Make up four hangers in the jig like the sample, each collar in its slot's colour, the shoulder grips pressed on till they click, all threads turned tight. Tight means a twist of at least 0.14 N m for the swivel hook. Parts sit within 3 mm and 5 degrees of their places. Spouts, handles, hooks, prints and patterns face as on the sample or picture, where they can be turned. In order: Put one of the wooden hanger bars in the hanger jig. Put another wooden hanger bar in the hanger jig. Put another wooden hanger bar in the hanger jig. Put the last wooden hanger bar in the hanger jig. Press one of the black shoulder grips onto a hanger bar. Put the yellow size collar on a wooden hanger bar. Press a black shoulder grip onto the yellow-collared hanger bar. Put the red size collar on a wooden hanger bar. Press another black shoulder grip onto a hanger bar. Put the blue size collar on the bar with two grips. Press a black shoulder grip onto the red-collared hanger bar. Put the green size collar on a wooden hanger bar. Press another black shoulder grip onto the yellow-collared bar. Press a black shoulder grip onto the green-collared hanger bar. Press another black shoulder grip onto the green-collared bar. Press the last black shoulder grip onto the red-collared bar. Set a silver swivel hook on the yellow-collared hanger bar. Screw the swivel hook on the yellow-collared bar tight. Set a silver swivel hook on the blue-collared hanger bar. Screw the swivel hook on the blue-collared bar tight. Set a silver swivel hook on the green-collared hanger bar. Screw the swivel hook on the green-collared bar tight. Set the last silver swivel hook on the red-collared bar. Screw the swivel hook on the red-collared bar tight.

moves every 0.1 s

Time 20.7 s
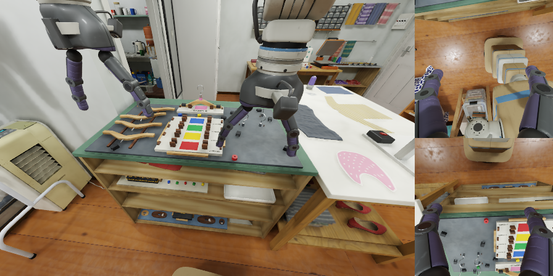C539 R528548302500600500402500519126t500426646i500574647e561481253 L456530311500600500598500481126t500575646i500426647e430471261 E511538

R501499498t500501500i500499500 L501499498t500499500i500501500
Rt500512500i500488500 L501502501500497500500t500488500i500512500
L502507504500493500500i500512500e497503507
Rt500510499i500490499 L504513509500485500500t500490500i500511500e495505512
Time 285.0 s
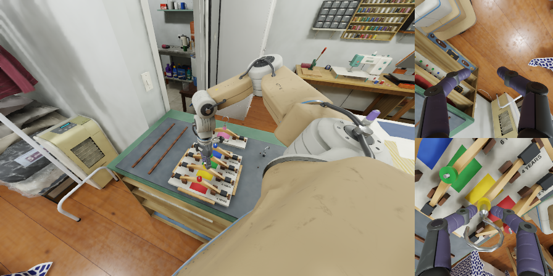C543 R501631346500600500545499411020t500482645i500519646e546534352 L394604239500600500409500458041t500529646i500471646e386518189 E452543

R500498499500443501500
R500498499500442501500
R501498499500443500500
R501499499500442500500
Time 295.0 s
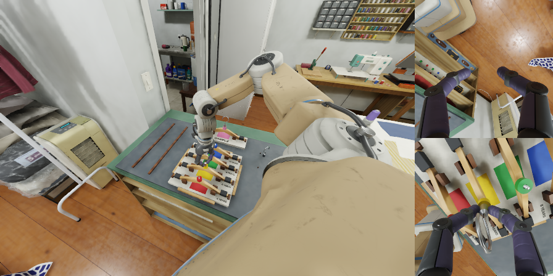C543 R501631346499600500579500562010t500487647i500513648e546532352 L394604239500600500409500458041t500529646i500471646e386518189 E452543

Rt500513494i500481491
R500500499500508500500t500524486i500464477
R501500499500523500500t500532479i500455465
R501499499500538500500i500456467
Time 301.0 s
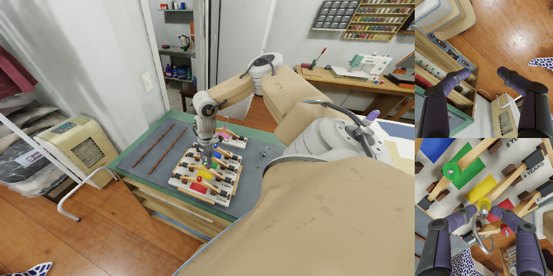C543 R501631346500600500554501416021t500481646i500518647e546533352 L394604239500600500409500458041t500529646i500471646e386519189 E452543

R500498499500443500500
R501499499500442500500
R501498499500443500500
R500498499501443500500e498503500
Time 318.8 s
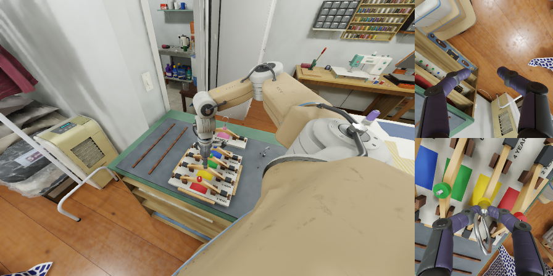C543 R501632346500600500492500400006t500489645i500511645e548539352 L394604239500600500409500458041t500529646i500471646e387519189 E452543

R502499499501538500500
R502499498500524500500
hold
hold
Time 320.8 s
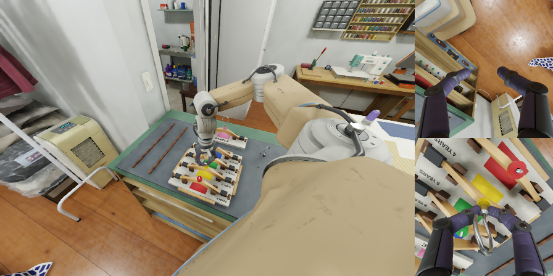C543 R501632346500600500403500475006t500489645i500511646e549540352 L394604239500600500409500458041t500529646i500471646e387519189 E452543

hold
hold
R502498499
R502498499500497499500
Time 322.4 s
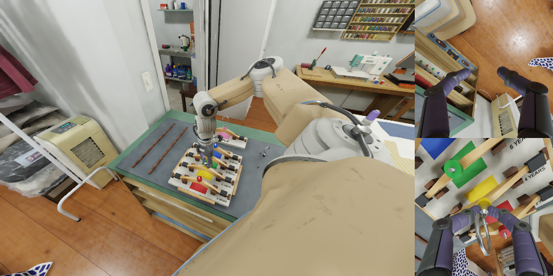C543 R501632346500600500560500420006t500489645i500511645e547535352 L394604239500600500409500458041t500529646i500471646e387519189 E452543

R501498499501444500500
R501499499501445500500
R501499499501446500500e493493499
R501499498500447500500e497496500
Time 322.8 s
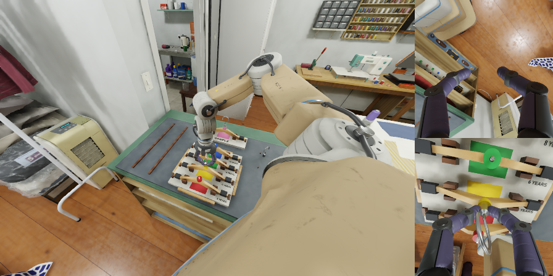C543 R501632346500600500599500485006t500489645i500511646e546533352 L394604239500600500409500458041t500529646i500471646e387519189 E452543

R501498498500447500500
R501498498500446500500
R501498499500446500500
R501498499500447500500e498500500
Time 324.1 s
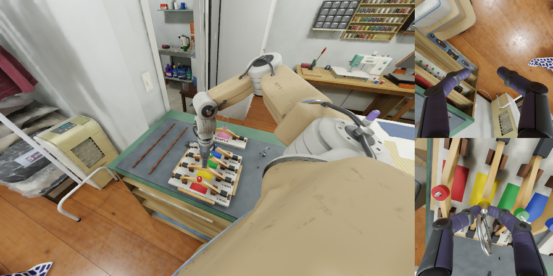C543 R501632346500600500510500599006t500489645i500511646e546533352 L394604239500600500409500458041t500529646i500471646e386519189 E452543

Rt500501500i500499500
Rt500498500i500502500
R501498499t500496500i500503500
R501498499i500503499
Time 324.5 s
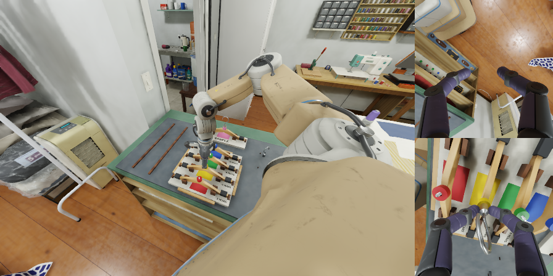C543 R501632346500600500510500599013t500485645i500514646e546533352 L394604239500600500409500458041t500529646i500471646e386519189 E452543

Ri500502500
Rt500499500i500502500
Rt500498500i500502500
Ri500502501
R500498499t500498501i500502501
R500498499500509501500
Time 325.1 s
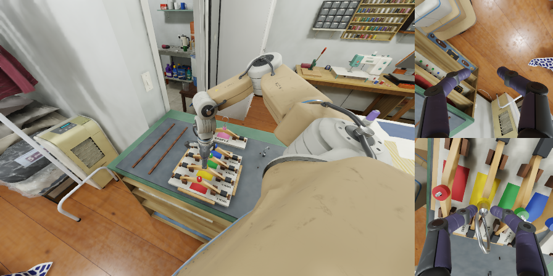C543 R501632346500600500511500599020t500482646i500518647e546533352 L394604239500600500409500458041t500529646i500471646e386519189 E452543

R500498499500525501500
R501498498500541500500
R501498499500551500500e499501500
R501499499500555500500
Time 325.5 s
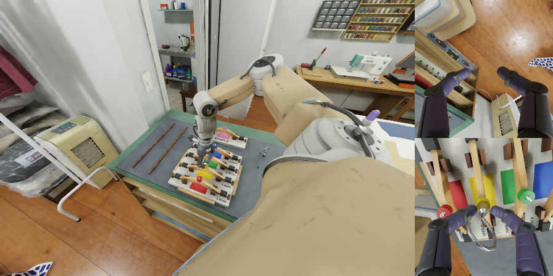C543 R501631346500600500566500575020t500481646i500518647e547534352 L394604239500600500409500458041t500529646i500471646e386519189 E452543

R501499499500557500500
R500498498500556500500
R500498498500557500500
R501498499500557500500
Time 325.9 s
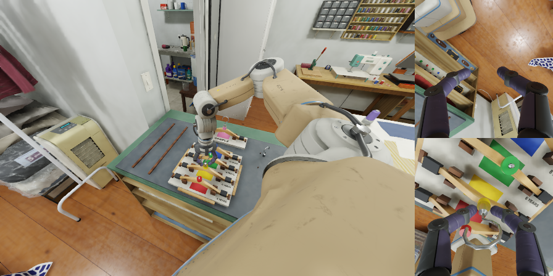C543 R501631346500600500600500504020t500481646i500518647e548536352 L394604239500600500409500458041t500529646i500471646e386519189 E452543

R501499499500557500500
R501499499500557499500e497502501
R500499499500558500500
R499498499500557500500
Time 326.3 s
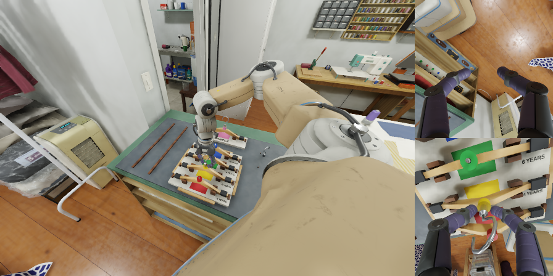C543 R501631346500600500572500431020t500481646i500518647e548537352 L394604239500600500409500458041t500529646i500471646e386519189 E452543

R501498498500557500500
R501499498500558500500
R500499499500557500500e498502500
R500499499500557500500
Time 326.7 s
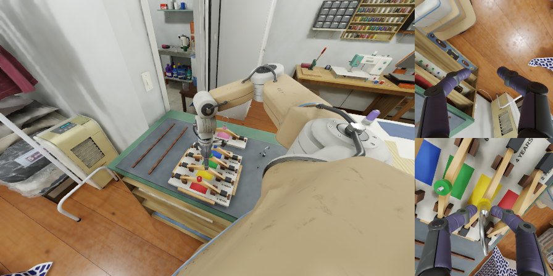C543 R501632346500600500499500400020t500481646i500518647e549540352 L394604239500600500409500458041t500529646i500471646e386519189 E452543

R500498499500556500500
R501498498500557500500e496498501
R501498498500558500500
R500498498500557500500
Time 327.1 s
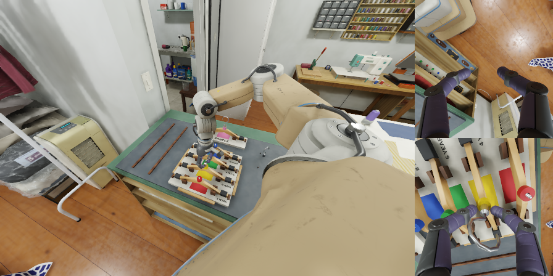C543 R501631346500600500426500433020t500481646i500518647e549539352 L394604239500600500409500458041t500529646i500471646e386519189 E452543

R501499499500557500500e499502500
R501499499500556500500
R500498499500557500500e497496500
R500498499500557500500
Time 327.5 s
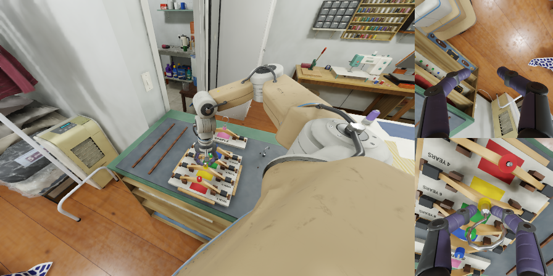C543 R501632346500600500400500507020t500481646i500518647e549540352 L394604239500600500409500458041t500529646i500471646e386519189 E452543

R500498499500557501500
R501499498500553500500e500503500
R501499498500549500500
R500499499500535500500
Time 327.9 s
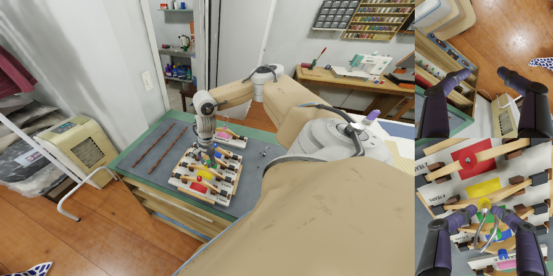C543 R501631346500600500430500572020t500481646i500518647e549540352 L394603239500600500409500458041t500529646i500471646e386518189 E452543

R500498499500518500500
hold
hold
hold
R500499499501500500500t500506500i500495500
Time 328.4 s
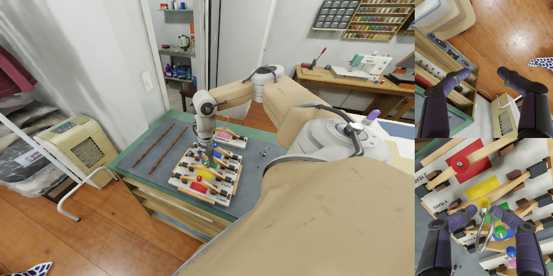C543 R501631346500600500437500578020t500481646i500518647e549540352 L394603239500600500409500458041t500529646i500471646e387518189 E452543

R499499499501501500500
Rt500506500i500494500
R500500499t500506500i500494500
Rt500506497i500491496
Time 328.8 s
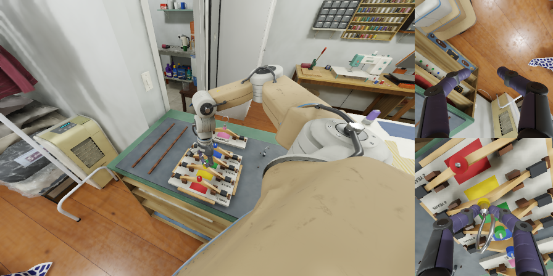C543 R501631346500600500438500578010t500487647i500514647e548540352 L394603239500600500409500458041t500529646i500471646e387518189 E452543

R501500499500497500500t500519490i500473485
R501500499500483500500t500529481i500459471
R501499499500467500500t500532479i500456467e497495500
R500499499500453500500i500456467
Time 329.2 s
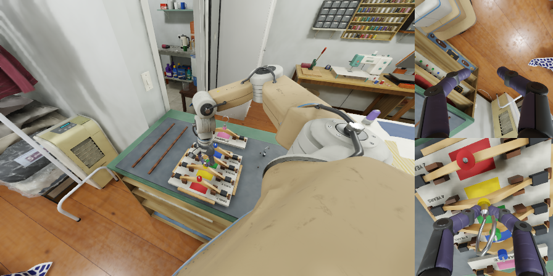C543 R501632346500600500421500562006t500490645i500512646e548540352 L394603239500600500409500458041t500529646i500471646e387518189 E452543

R500498498500447500500
R500498498500443500500
R501498499500443500500
R501498499500443500500e496494501
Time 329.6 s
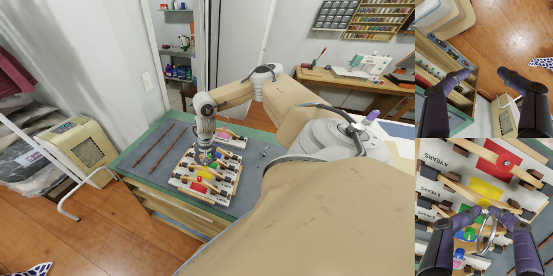C543 R501632346500600500401500489006t500490645i500512646e548539352 L394604239500600500409500458041t500529646i500471646e386519189 E452543

R500498499500443499500
R500498499501444499500
R500499499501442500500
R501498499500442500500
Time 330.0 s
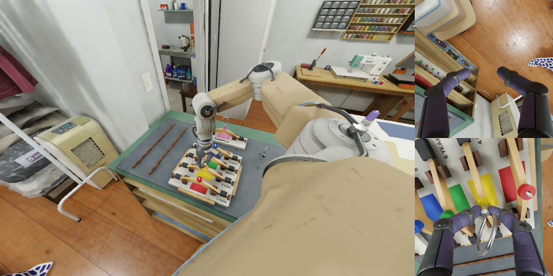C543 R501633346500600501440500420006t500490645i500512646e547538352 L394605239500600500409500458041t500529646i500471646e386519190 E452543

R501498499500443500500e495492499
R500498499500442500500
R500498499501443499500
R500498499501443499500
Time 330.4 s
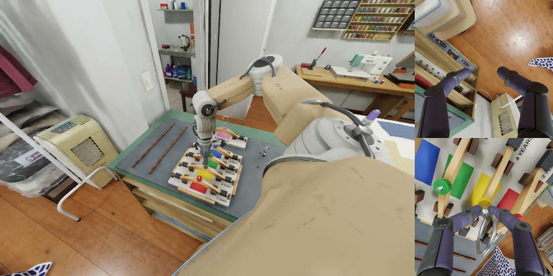C543 R501631346500600500517500401006t500490645i500512646e546534352 L394603239500600500409500458041t500529646i500471646e386518189 E452543

R500499499500442500500
R501499499500442500500
R501498499500443500500
R500498499500443500500
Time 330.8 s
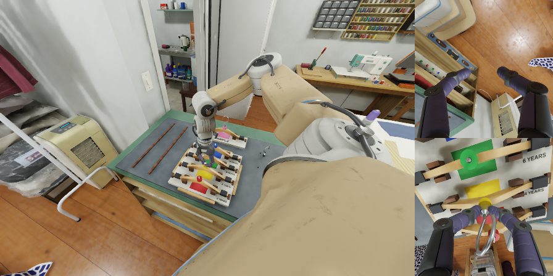C543 R501632346500600500583500445006t500490645i500512646e546533352 L394603239500600500409500458041t500529646i500471646e387518189 E452543

R500498499500443500500
R500498498501443500500
R501498498501442500500
R501498498500443500500e502504501
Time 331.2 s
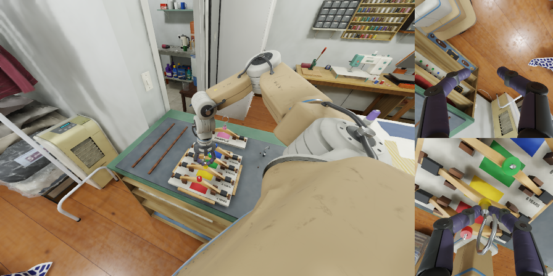C543 R500631346500600501597499524006t500490645i500512646e545532352 L394603239500600500409500458041t500529646i500471646e387518189 E452543

R501498498500444500500
R501499499500442500500
R500499499500444500500
R500498499500449500500
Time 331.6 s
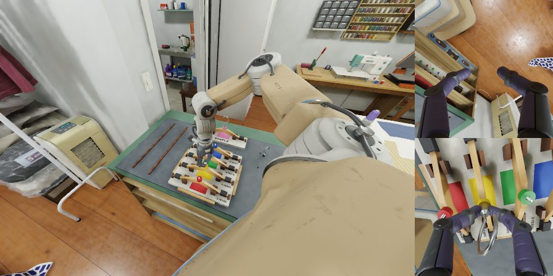C543 R500632346500600501551499586006t500490645i500512646e545533352 L394604239500600500409500458041t500529646i500471646e386519189 E452543

R500498499500456500500
R501498499500474500500
R501498498500489500500
hold
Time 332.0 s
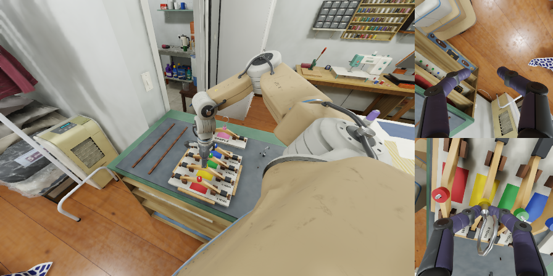C543 R501632346500600501511499599006t500490645i500512646e545532352 L394604239500600500409500458041t500529646i500471646e386519189 E452543

hold
R500498499t500523487i500464477
Rt500508496i500486494
Rt500499500i500501500
Rt500497500i500503500
Rt500496500i500505500
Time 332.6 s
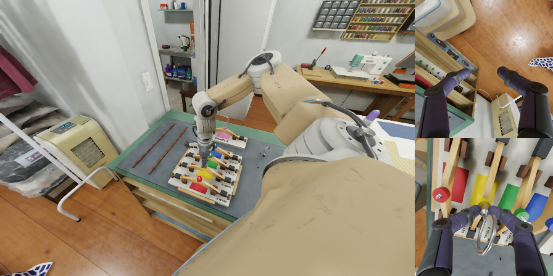C543 R501632346500600501511499599011t500487645i500514646e545532352 L394604239500600500409500458041t500529646i500471646e386519189 E452543

Ri500503500
Rt500498500
Rt500498500i500501500
Rt500498500i500501500
R501498499i500501500
R501497499500503500500t500498501
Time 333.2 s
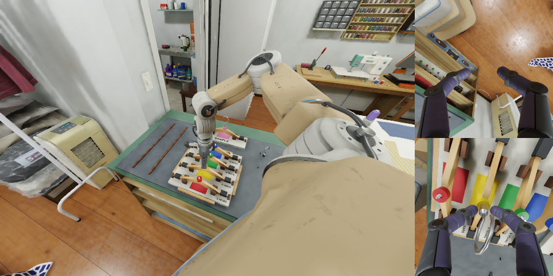C543 R501632346500600500512500599019t500482645i500518646e545532352 L394604239500600500409500458041t500529646i500471646e386519189 E452543

R500497499500517500500e498498500
R500498498500533500500
R500499498500546500500
R501499499500553500500
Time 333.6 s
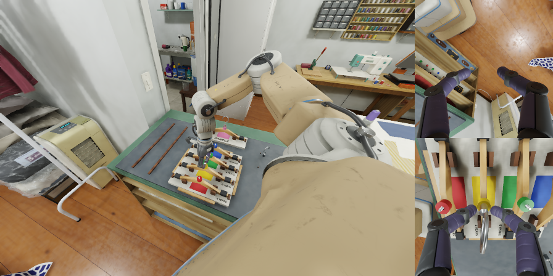C543 R500631346500600500550500586021t500481646i500518646e545532352 L394604239500600500409500458041t500529646i500471646e386519189 E452543

R501499499500556500500
R501499499500558500500e501503501
R501498499501558500500
R500498499501558500500
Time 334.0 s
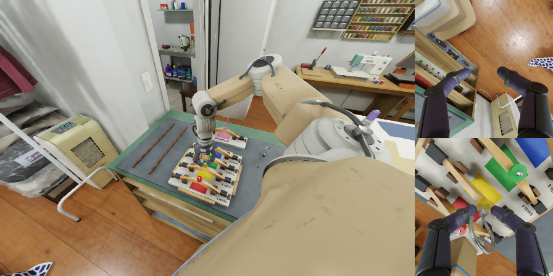C543 R501631346500600500597500523021t500481646i500518646e546534352 L394604239500600500409500458041t500529646i500471646e386519189 E452543

R500499498500557500500
R501499499500557501500
R501499499500558501500e500503500 Le500502502
R501498499500557500500
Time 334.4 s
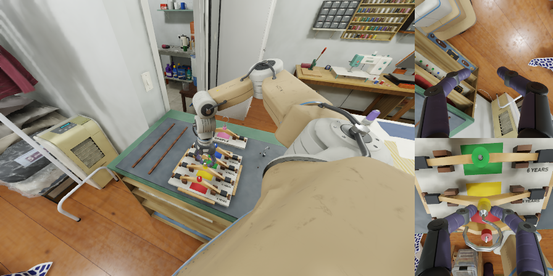C543 R501631346500600500584501446021t500481646i500518646e548537352 L394604239500600500409500458041t500529646i500471646e386519189 E452543

R500498498500557500500
R500498498500558500500
R501499499500558500500
R501499499500558500500e499503500
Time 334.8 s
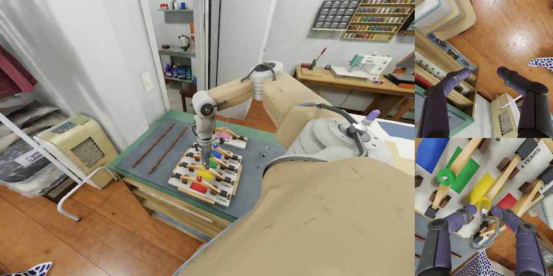C543 R501631346500600500517500402021t500481646i500518646e548538352 L394604239500600500409500458041t500529646i500471646e386519189 E452543

R500499499500557500500
R500498499500558500500
R501498499500557500500
R501498498500558500500e497499501
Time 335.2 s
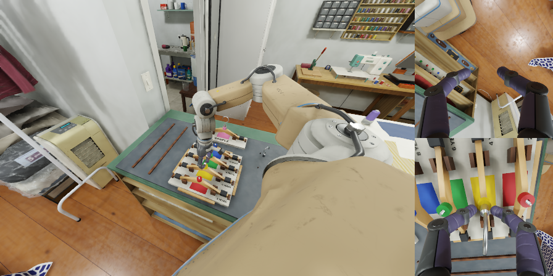C543 R501631346500600500440500420021t500481646i500518646e548540352 L394604239500600500409500458041t500529646i500471646e386519189 E452543

R500499498500557501500e496495501
R500498499501557501500
R501498499500558500500
R501499498500558500500
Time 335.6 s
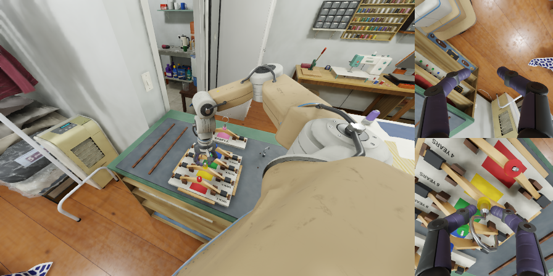C543 R501632346500600501401500488021t500481646i500518646e548540352 L394604239500600500409500458041t500529646i500471646e386519189 E452543

R500499499500557500500e497497500
R500499499500555501500
R500498499500551501500e498497501
R501498498500544500500
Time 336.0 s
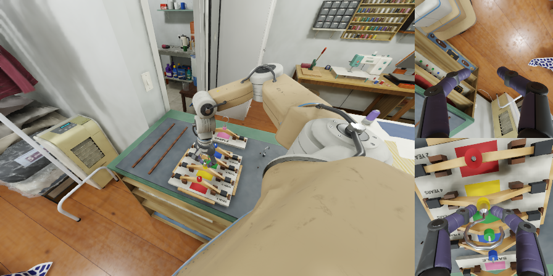C543 R501631346500600500421500562021t500481646i500518646e548539352 L394604239500600500409500458041t500529646i500471646e386519189 E452543

R501498498500526500500
R501499499500510500500
hold
R500498499
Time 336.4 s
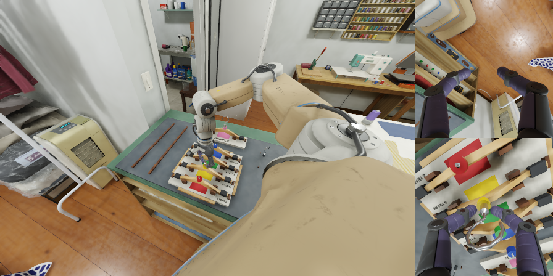C543 R501631346500600500438500579021t500481646i500518646e548539352 L394603239500600500409500458041t500529646i500471646e386519189 E452543

Rt500506500i500495500
R499498499500500500500
R499498499500501500500t500506500i500495500
R499499499t500506500i500495500
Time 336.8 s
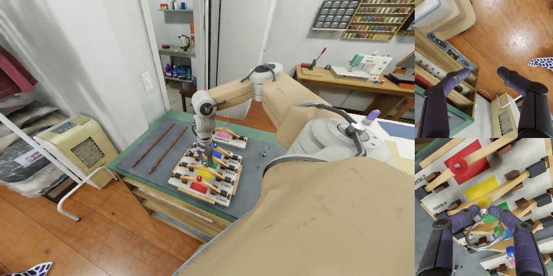C543 R500631346500600500439500579011t500486647i500514647e548539352 L394603239500600500409500458041t500529646i500471646e386519189 E452543

R499499499500501500500t500501499i500495500
R500500499t500508496i500490496
R500500499500497500500t500521489i500473485
R500500499500483500500t500532481i500460471
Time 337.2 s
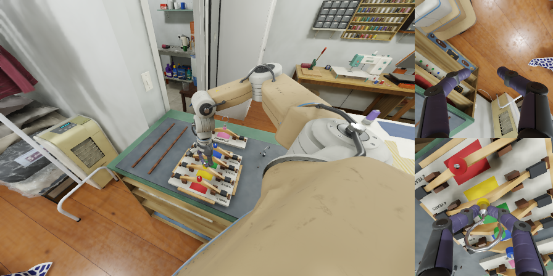C543 R500631346500600500436500577007t500487646i500511646e547539352 L394603239500600500409500458041t500529646i500471646e386519189 E452543

R500499499500467500500t500534478i500458467
R500498499500454500500t500533479i500458468
R500498499500445500500
R500499499500443500500e495493500
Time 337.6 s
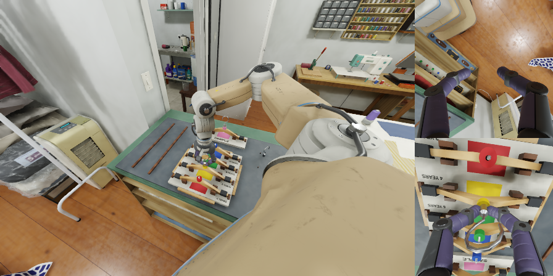C543 R500631346500600500402500521006t500488645i500511646e547539352 L394603239500600500409500458041t500529646i500471646e386519189 E452543

R500499499500443500500
R500498499500442500500
R500498499500443500500
R500498499500443500500
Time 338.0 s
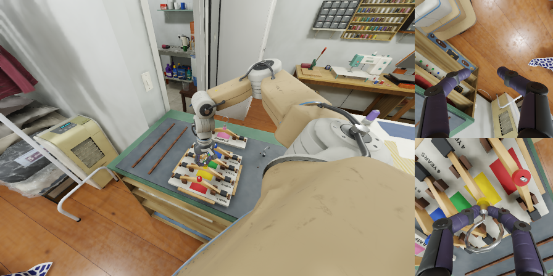C543 R500632346500600500418500443006t500488645i500511646e546537352 L394604239500600500409500458041t500529646i500471646e386519189 E452543

R500499499500442500500e496495500
R500499499500442500500
R499498499500443500500
R499498499500443500500e496494500
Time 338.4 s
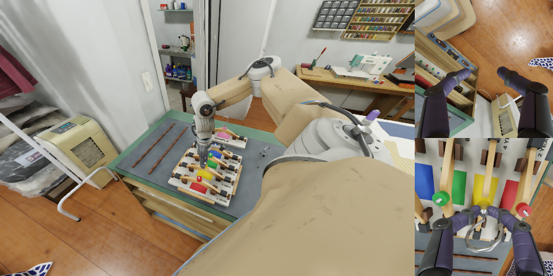C543 R500632346500600500486500401006t500489645i500511646e546535352 L394604240500600500409500458041t500529646i500471646e386519189 E452543

R500498499500442500500
R500499499500443500500
R499499499500443500500
R499498499500443501500
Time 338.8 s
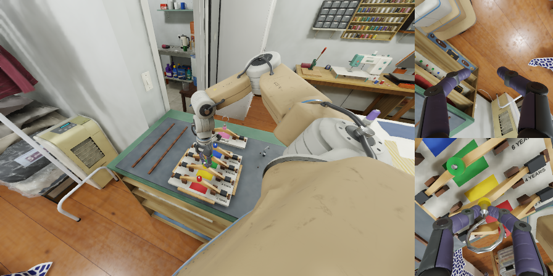C543 R500631346501600500562499422006t500489645i500511646e545533352 L394603240500600500409500458041t500529646i500471646e386519189 E452543

R499498499501443501500
R500499499501442501500
R500499499500442500500e497501500
R499498499500443500500e498505500
